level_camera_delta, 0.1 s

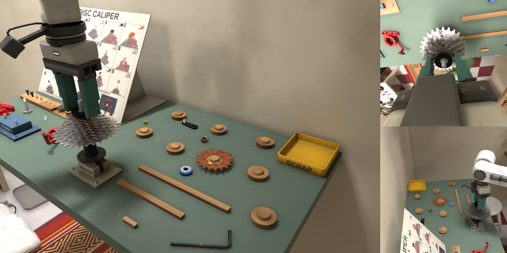R -210 241 525, 0 100 0, 83 0 -55, 49. Base. Camera 395, -1 48 88, 100 2 0

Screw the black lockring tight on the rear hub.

R500500500500437500500 B500500500
